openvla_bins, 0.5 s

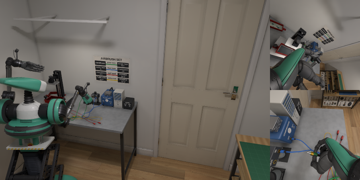R -457 124 2030, -15 45 88, 79 59 -17, 1, tips 18 34 106, 21 56 108, 7 45 63, -10 43 56, -22 42 51. L -825 -201 1726, 96 24 -15, -15 -2 -99, 96, tips 15 12 123, 21 -106 124, 4 -106 125, -13 -107 122, -28 -104 102. Base. Camera 1097, 0 -91 -42

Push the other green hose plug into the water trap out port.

112 114 208 132 92 131 0 128 128 128 128 128 128 128 128 128 128 128 128 128 128 128 128 128 128 128 128 128 255 128 128 128 128 128 128 128 128 128 128 128 128 128 128 128 128 128 128
